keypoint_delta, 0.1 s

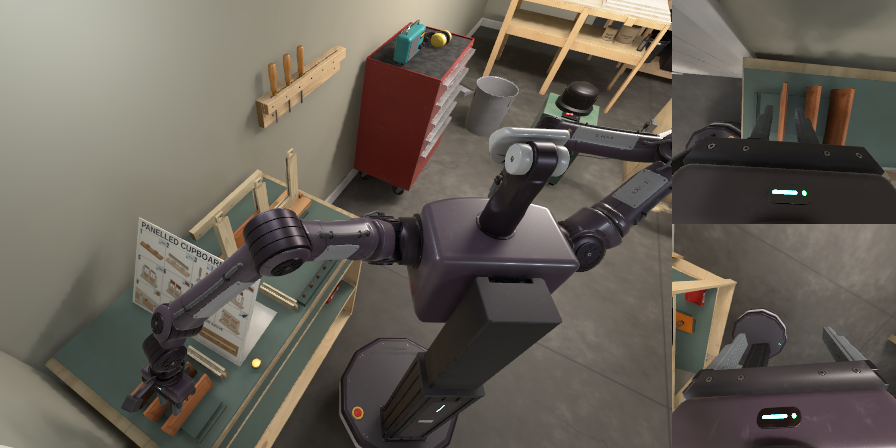R 634 820 842, 0 100 0, 100 0 0, 110. L -339 906 199, -15 95 -27, -86 0 50, 31. Base. Camera 1050, 4 76 64, 100 -5 0

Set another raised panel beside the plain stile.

R500500500 L499524500 B500500500
